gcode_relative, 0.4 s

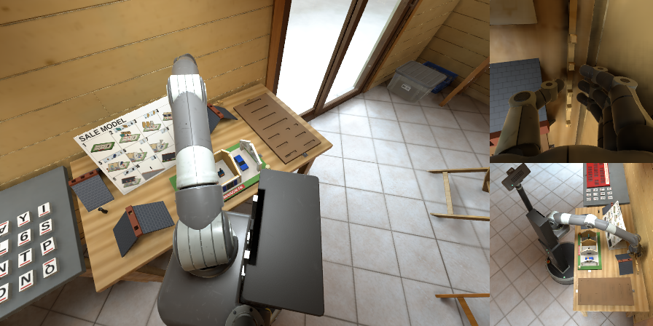R 388 -731 56, 14 -15 -98, 67 -71 21, 24, tips 0 -25 176, 30 23 178, 0 22 178, -30 23 178. Base. Head -80 57. Camera -48 87 811, 9 -54 -83, -99 -17 0

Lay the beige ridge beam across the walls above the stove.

G91 G1 X3.1 Y-6.2 Z-10.6 A0.5 B0.6 C0.0 S24.2
